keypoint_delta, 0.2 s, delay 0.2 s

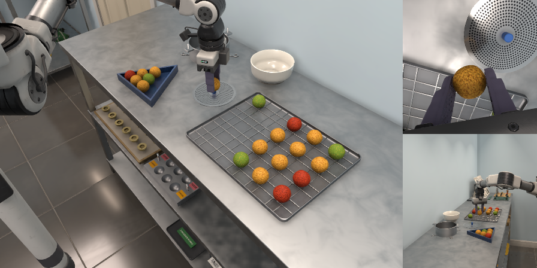R 2 563 796, 1 100 1, 35 -1 94, 38. Base. Camera 1495, -4 69 72, 100 6 0

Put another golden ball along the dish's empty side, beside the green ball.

R423500565501499504498499495 B500500500
